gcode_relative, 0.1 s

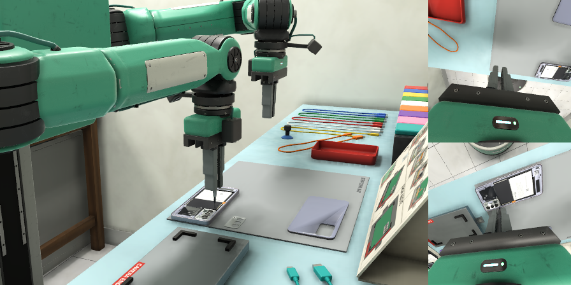R 510 -85 61, 0 1 -100, 13 99 1, 8. L 520 199 131, -1 0 -100, -1 -100 0, 8. Base. Camera 807 -787 337, -38 89 -26, 92 39 0

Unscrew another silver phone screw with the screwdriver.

T1 G91 G1 X-0.1 Y-0.3 Z-0.1 A-0.2 B0.2 C12.6 S0.0
T2 G91 G1 X0.0 Y0.0 Z0.0 A0.0 B0.0 C0.0 S9.2
